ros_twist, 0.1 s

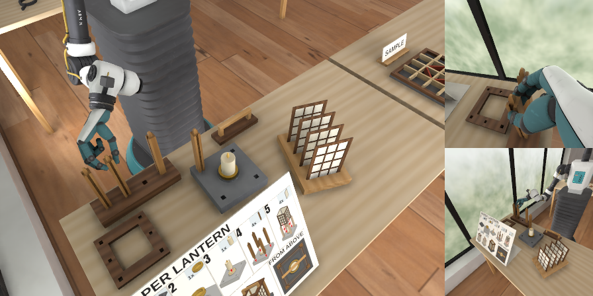R 499 -435 187, 70 -5 -71, -7 -100 0, 15, tips 15 32 124, 24 61 125, 6 61 126, -10 40 64, -21 39 57. Base. Camera 1049 -518 833, -47 39 -79, 67 74 -3

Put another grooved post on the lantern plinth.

twist: {linear: {x: 0.008, y: 0.006, z: 0.112}, angular: {x: -0.03, y: -0.01, z: 0.04}}
gripper: {position: 0.000}
thumb: {thumb_x: 0.000, thumb_y: 0.000, thumb_z: 0.000}
index: {index_x: 0.007, index_y: -0.009, index_z: -0.004}
middle: {middle_x: 0.000, middle_y: 0.000, middle_z: 0.000}
ring: {ring_x: 0.000, ring_y: 0.000, ring_z: 0.000}
little: {little_x: -0.002, little_y: 0.001, little_z: -0.010}
cmd_vel: {linear: {x: 0.000, y: 0.000}, angular: {z: 0.00}}
